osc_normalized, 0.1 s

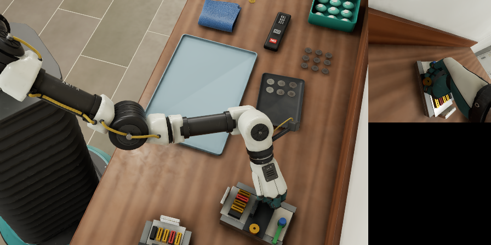R 454 -663 58, 0 0 -100, -19 -98 0, 19, tips 11 27 123, 24 60 125, 7 60 125, -10 43 56, -22 42 51. Base. Camera -15 -950 1192, 30 45 -84, 83 -56 0

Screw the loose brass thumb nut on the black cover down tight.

[0.002, 0.000, -0.001, 0.000, 0.000, 0.000, 0.43, 0.003, -0.015, 0.000, 0.001, 0.024, 0.001, -0.002, 0.030, 0.002, 0.003, 0.000, 0.010, 0.000, 0.000, 0.000, 0.000, 0.000, 0.000]
